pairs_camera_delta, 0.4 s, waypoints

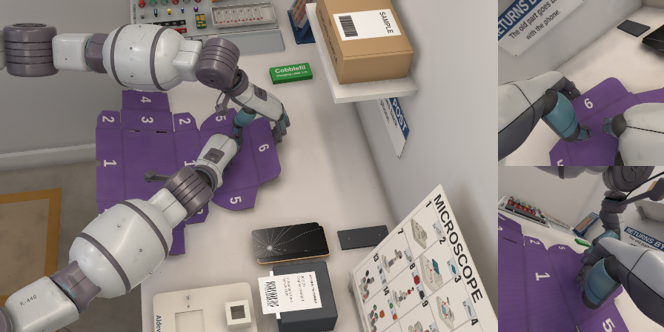R -59 -3 1378, 14 24 96, 45 -88 15, 0, tips 30 54 100, 26 58 153, 8 55 93. L 18 -70 1410, -15 60 79, -98 3 -20, 63, tips 21 -17 153, 30 -102 155, 6 -99 154. Base. Camera 1132, 0 -59 -81

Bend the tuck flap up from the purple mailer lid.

R: position x=+0 y=+11 z=+13 rotation rx=-0.4 ry=+0.1 rz=+0.1 thumb thumb_x=+0 thumb_y=+0 thumb_z=+1 index index_x=-1 index_y=+1 index_z=+0 middle middle_x=+0 middle_y=+0 middle_z=+0 | L: position x=-29 y=-10 z=-20 rotation rx=+0.8 ry=+5.5 rz=-4.2 grip=-1 thumb thumb_x=+0 thumb_y=+0 thumb_z=+0 index index_x=+0 index_y=+4 index_z=+0 | base forward=+1 left=+0 turn_left=+0.0
